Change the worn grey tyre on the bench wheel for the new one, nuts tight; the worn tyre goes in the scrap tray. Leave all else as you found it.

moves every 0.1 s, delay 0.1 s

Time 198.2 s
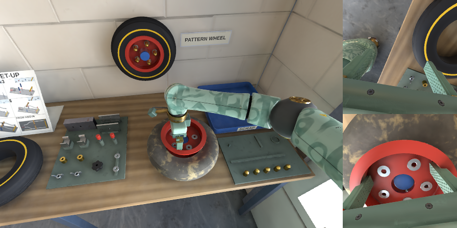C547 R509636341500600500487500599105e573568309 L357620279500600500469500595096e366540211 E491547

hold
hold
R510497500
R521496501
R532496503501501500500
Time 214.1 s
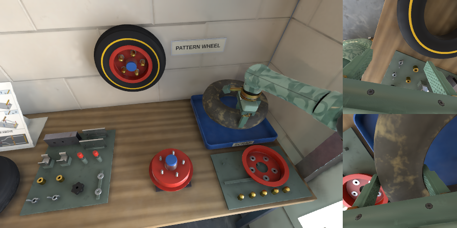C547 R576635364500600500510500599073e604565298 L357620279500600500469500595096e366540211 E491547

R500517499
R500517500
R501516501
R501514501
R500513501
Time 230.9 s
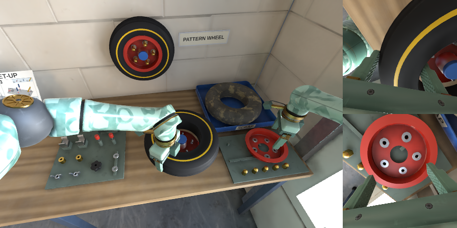C547 R611643345500600500535500594095e625563279 L500641320499600500552501586073e439558295 E491547

L500513501
L501509500
L501506500
L501504500
hold
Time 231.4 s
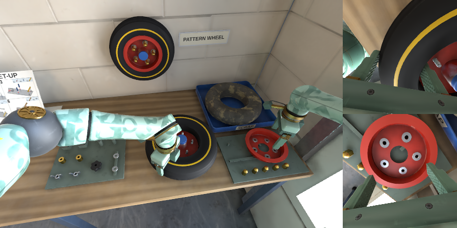C547 R611643345500600500535500594095e625563279 L500648320499600500552500586073e440562294 E491547

hold
L500498500
L500499501
L500500501
L500496499
L500496500
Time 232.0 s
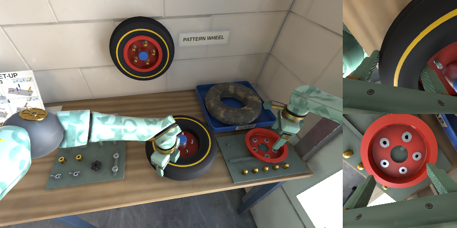C547 R611643346500600500535500594095e625563279 L500648320500600501552499586073e440562294 E491547

hold
hold
hold
hold
L501499500500500500514
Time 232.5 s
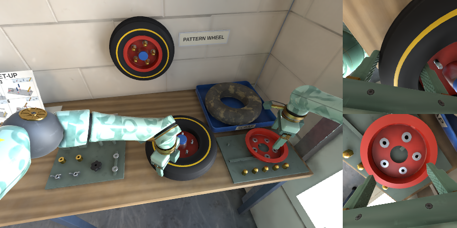C547 R611643345500600500535500594095e625563279 L500648320499600500552500586078e440562294 E491547

hold
hold
hold
L499498501
L500488500
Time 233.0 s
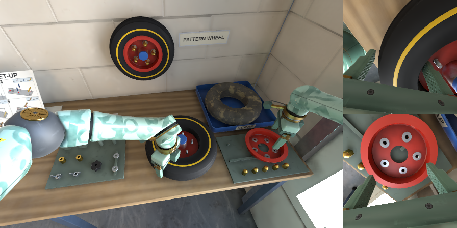C547 R611643346500600500535500594095e625563279 L500647321499600500552500586087e441562294 E491547

L500476499
L500467500
L495463499
L479465494499500499500
L462473490
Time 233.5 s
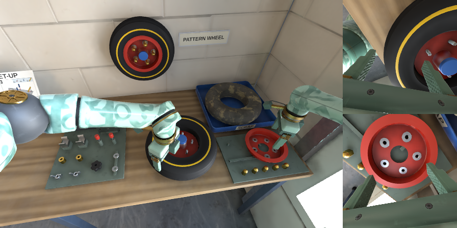C547 R611643346500600500535500594095e625563279 L496631320500600500552500585087e432551296 E491547

L448484487
L440492484
L438495483
L438496484
L438497484
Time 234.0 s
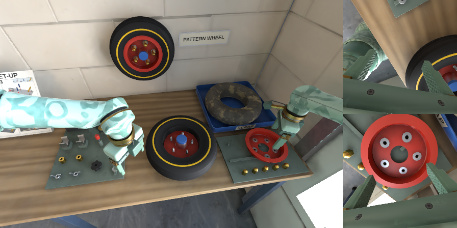C547 R611643346500600500535500594095e625563279 L465625312501600500552499585087e402544286 E491547

L440496484e455487466
L444497484
L451497487500500501500
L465498491
L478499494
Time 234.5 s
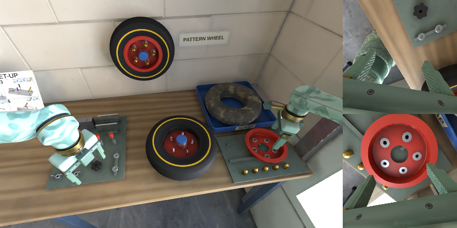C547 R611643346500600500535500594095e625563279 L437624305501600501552499585087e383540268 E491547

L490500497
hold
hold
hold
R495506502
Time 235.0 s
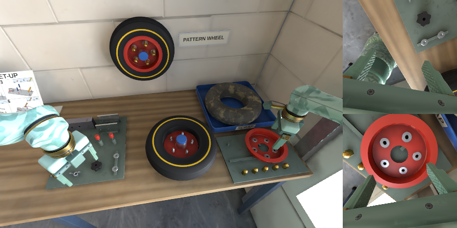C547 R611643346500600500535500594095e625563279 L435624305500600500552500585087e381539266 E491547

R489514504
R485519505
R484521506
R486521505
R489520503
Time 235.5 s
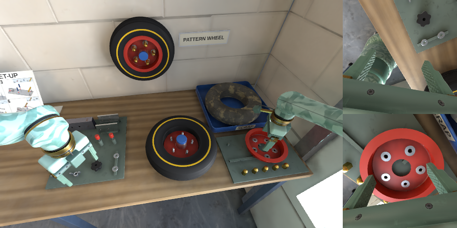C547 R603654349500600499535501594095e618569284 L435624305500600500552500585087e381539266 E491547

R494518502
R498516501
R500515499
R500513499
R500507500
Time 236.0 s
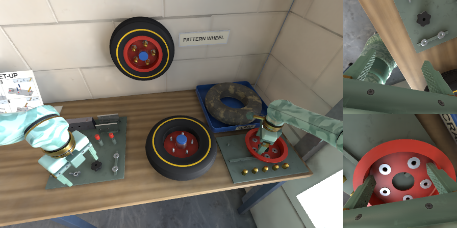C547 R602662349500600500535500594095e613574285 L435624305500600500552500585087e381539267 E491547

R500501500500500500515
hold
R500500500
hold
hold
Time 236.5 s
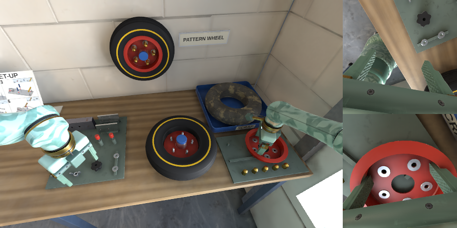C547 R602663349500600500535500594105e613575286 L435624305500600500552500585087e381539267 E491547

hold
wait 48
R500492500
R500482500
R500470500501499500500
R500462499500497500500
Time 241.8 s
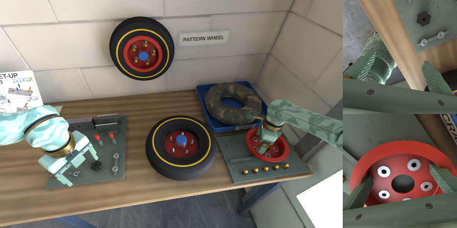C547 R602656349500600500534500594105e616571284 L435624305500600500552500585087e381539266 E491547

R499457499500497500500
R495456500500497500500
R482462499500496500500
R469470498500494500500
R459482497500493500500
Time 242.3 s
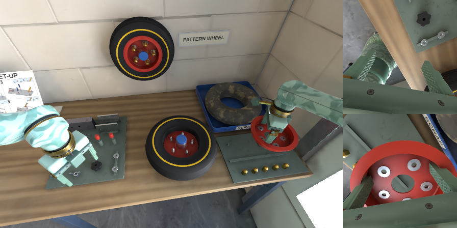C547 R596637349500600500528500596105e621563283 L435624305500600500552500585087e381539266 E491547

R452493496499493500500
R450498496499493500500
R450499496500493500500
R450499496500494500500
R451499495500494500500
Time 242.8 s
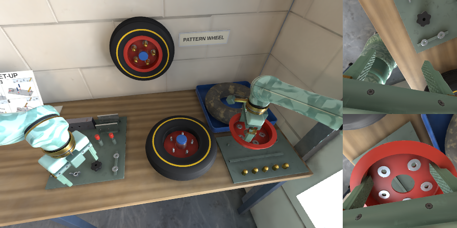C547 R570634347500600500515500599105e613567291 L435624305500600500552500585087e381539266 E491547

R451499495500493500500e477504517
R451498496500493500500
R451498496500493500500
R451498495500493500500
R451499495500494500500
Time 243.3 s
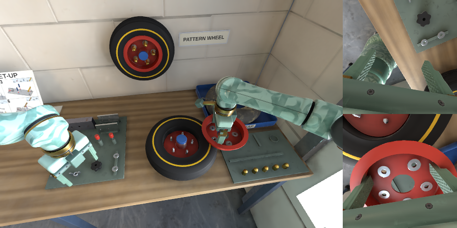C547 R540634344500600499501501600105e597570300 L436623305500600500552500585087e381539266 E491547

R451499495500494500500
R451498495500493500500
R452499495500493500500
R456499496501494500500
R463500497501495500500
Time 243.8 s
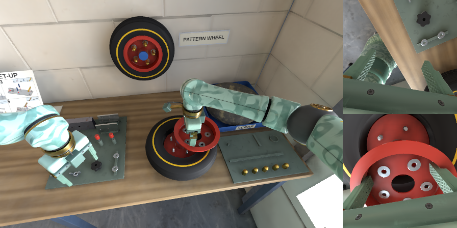C547 R516634342500600499490501599105e577572306 L436623305500600500552500585087e381539266 E491547

R477505497500497500500
R491509498
R499506499
hold
hold
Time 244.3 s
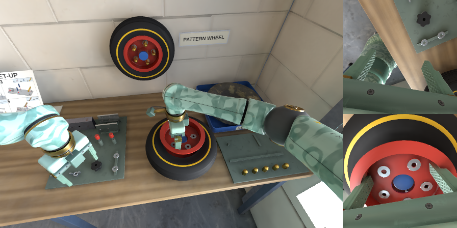C547 R508637341500600499486501599105e571573307 L435623305500600500552500585087e381539266 E491547

hold
R500500500
R499501500
R499502500
R500503500
R500503500
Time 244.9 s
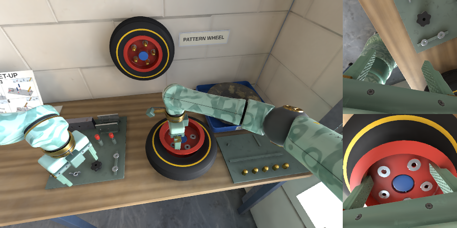C547 R507638342500600499486501599105e570574306 L436623305500600500552500586087e381539266 E491547

R500503499
R500504499
R500504500
R501504500
R501503499
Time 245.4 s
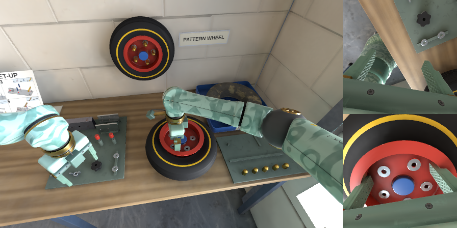C547 R507641342500600499486500599105e569575306 L436623305500600500552500586087e381539266 E491547

R500503499
R500504500
R500504500
R500504500
R500504500
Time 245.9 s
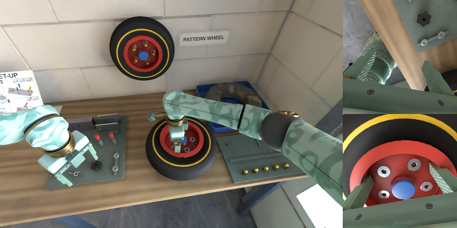C547 R507644342500600500486500599105e569577305 L436623305500600500552500585087e381539266 E491547

R500504500
R500504500
R500504500
R501503500
R501504500
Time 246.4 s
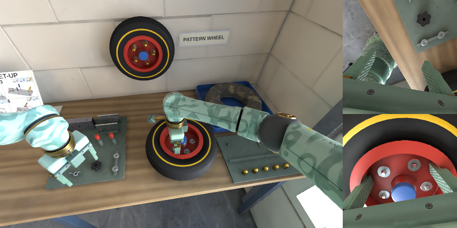C547 R507647342500600500486500599105e568578304 L436623305500600500552500585087e381539266 E491547

R500504499
R500504499
R500503500
hold
hold
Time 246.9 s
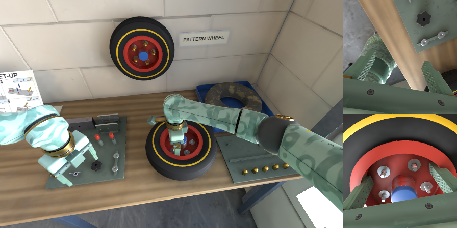C547 R507649342500600500486500599105e567578304 L435623305500600500552500586087e381539267 E491547

hold
R501502500500500500490
hold
hold
R500500499
R500494499
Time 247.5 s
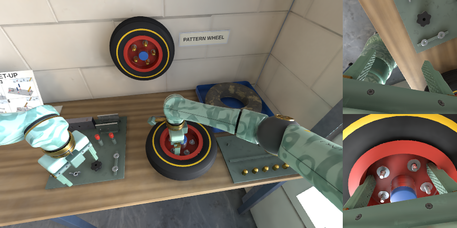C547 R507649342500600499486501599095e567579304 L436623305500600500552500585087e381539266 E491547

R500485499
R501473499500501500500
R503460499500503500500
R518463494500506500485
R544481485500509500500
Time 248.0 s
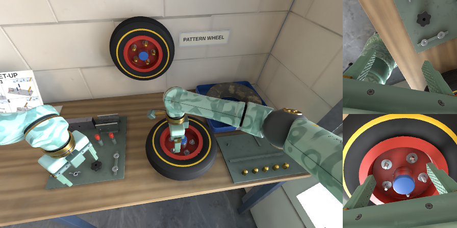C547 R509636341500600500489500599095e575572307 L436623305500600500552500585087e381539266 E491547

R563496478500510500483
R570502476499510500500
R570504476499509500486
R569504476499509499500
R569504475499510499486
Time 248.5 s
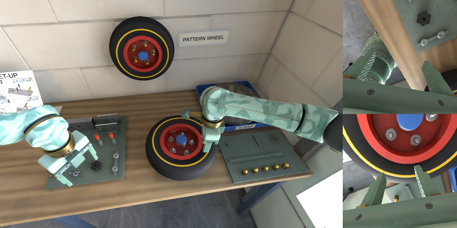C547 R547634328500600500509500600052e609569293 L436623305500600500552500586087e381539266 E491547

R569505476499510500500
R563511478499509500500
R552520482500508499500
R536530487500508499490
R518537494500506500500
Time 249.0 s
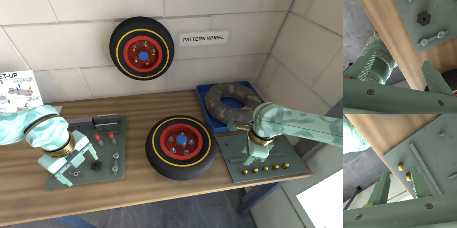C547 R576643318500600500526500596028e628562274 L435623305500600500552500586087e381539267 E491547

R505534498500504500500
R500525499500503499500
R500515500
hold
hold
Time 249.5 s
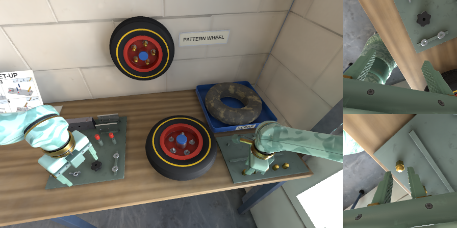C547 R578655317500600500531500595028e626568274 L436623305500600500552500585087e381539266 E491547

hold
R500509500500495500500
R499517500500491500500
R499519500500493500500
R500516499
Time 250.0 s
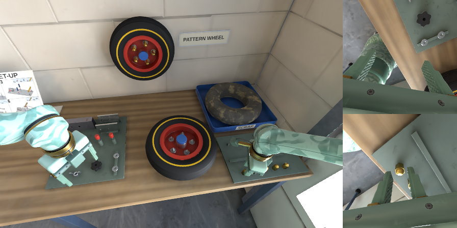C547 R578660317500600500523500597028e624571275 L436623305500600500552500585087e381539266 E491547

R500509499
hold
hold
R500499500500500500484
hold
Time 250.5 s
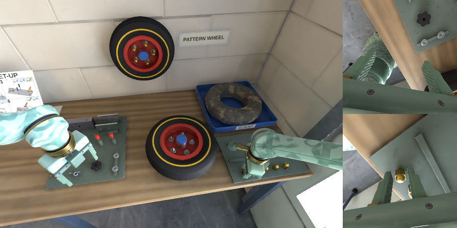C547 R578664317500600500522500598025e623572275 L436623305500600500552500585087e381539266 E491547

hold
hold
R500499500500500500494
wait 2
R500489499
R500477499500498500500
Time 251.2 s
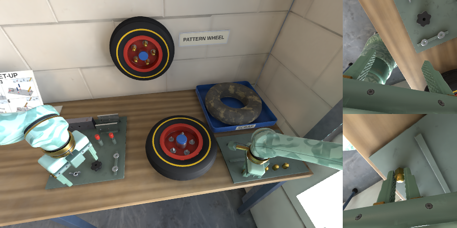C547 R578662317500600500522500598017e624571274 L435623305500600500552500585087e381539266 E491547

R500463500500489501500
R499452500500478500500
R493449503500467500500
R485454507499459500500
R476468512499455499500
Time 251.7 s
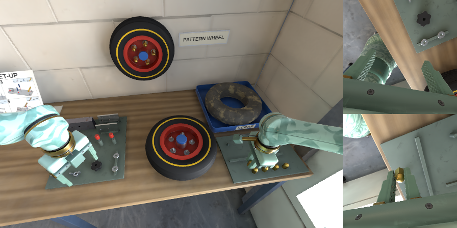C547 R576640318500600501483499599017e628561275 L435623305500600500552500586087e381539267 E491547

R468482517499452499500
R462492520500452500500
R460497520500452500500
R460499520500452500500
R460498520500452500500
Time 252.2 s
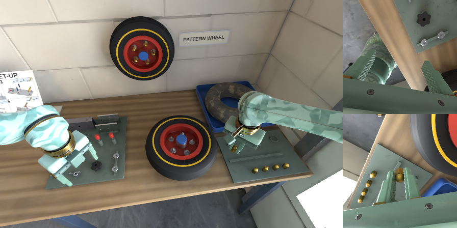C547 R555633329500600499407501538017e614567290 L436623305500600500552500585087e381539266 E491547

R460498520500452500500
R460499520500452500500
R460499520501452501500
R461500519501452501500
R467505516500453500500
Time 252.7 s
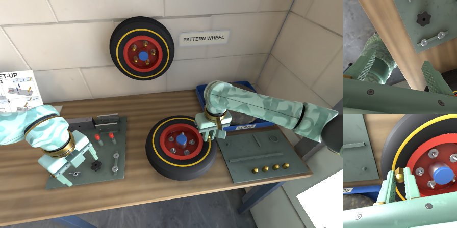C547 R533633341500600499414500449017e593572301 L436623305500600500552500585087e381539266 E491547

R475512513500456500500
R487517507501465501500
R497518502501476501500
R502511499500488500500
hold
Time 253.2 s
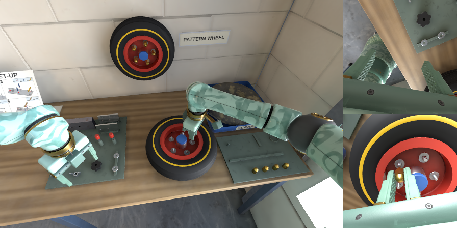C547 R526640344500600500455500411017e584577302 L435623305500600500552500585087e381539266 E491547

hold
R500500500
hold
hold
R500500499
R500502499
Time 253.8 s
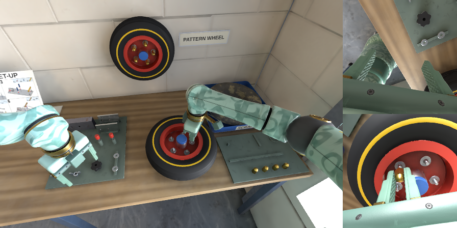C547 R526641344500600499455500411017e584577302 L435623305500600500552500586087e381539266 E491547

R501503499
hold
R500501500
R500501500
R500501500
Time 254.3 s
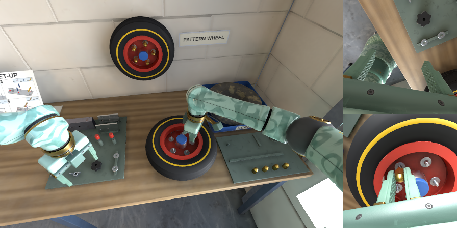C547 R526642344500600499455500411017e584577302 L436623305500600500552500586087e381539266 E491547

R500501499
R500502499
R500502500
R500503500
R500503499
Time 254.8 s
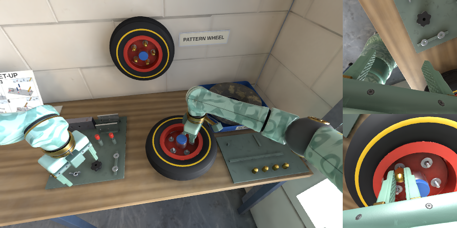C547 R526643344501600499455500411017e583578302 L435623305500600500552500585087e381539266 E491547

R500505499
R500505500
R500503500
R499502500
R499501500
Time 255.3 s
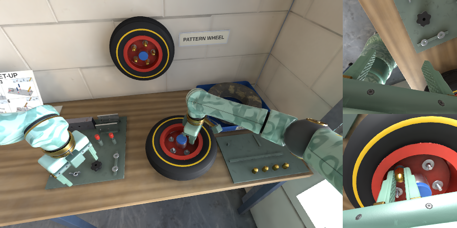C547 R526645344501600499455500411017e583579301 L435623305500600500552500585087e381539267 E491547

R499503500
hold
R499500500
hold
hold
hold
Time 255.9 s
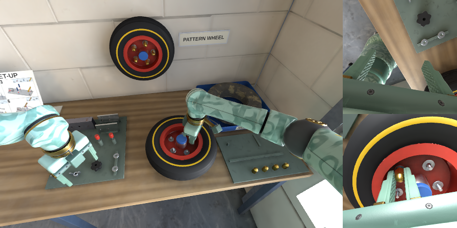C547 R526645344501600499455500411016e583579301 L435623305500600500552500585087e381539267 E491547

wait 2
R499500500501513501500
R499500500501528501500
R499500500501543500500
R499500500501554500500
R499500500501558501500
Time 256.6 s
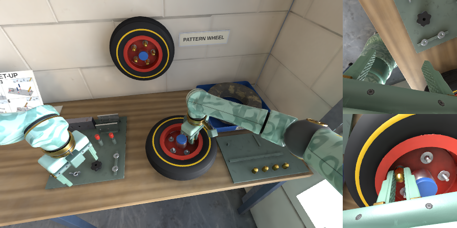C547 R526645344500600500412500452017e583579301 L435623305500600500552500585087e381539266 E491547

R499500500501559501500
R499500500500559500500
R500500500500560500500
R500500500501559500500
R500500500501559500500
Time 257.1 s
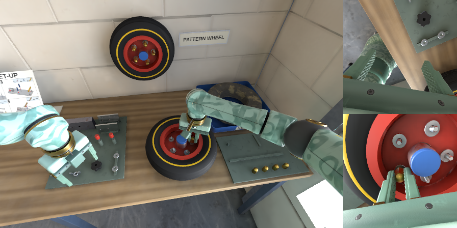C547 R526645344500600500419500558016e583579301 L436623305500600500552500585087e381539266 E491547

R500500500501559500500
R501500500500559500500
R501500500500559501500
R501500499501558500500
R501500499501559500500
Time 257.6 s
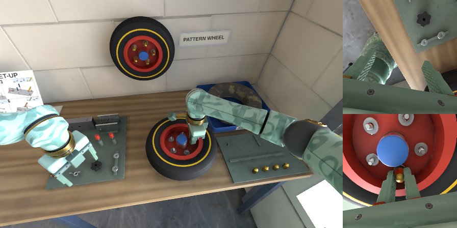C547 R526645344500600500506500600017e583579301 L436623305500600500552500585087e381539266 E491547

R501500499500559500500
R501500499500558500500
R501500498500558501500
R501500498501559501500
R501500498500559500500
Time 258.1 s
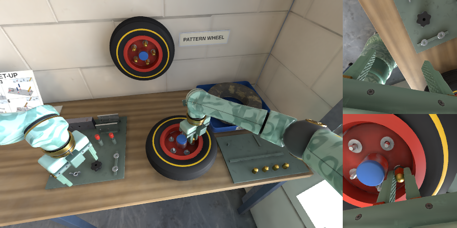C547 R526646345500600500592500538017e583579300 L436623304500600500552500585087e381539266 E491547

R500500498500559500500
R500500498500559500500
R500500498500558500500
R500500498500556501500
R499500498500547501500
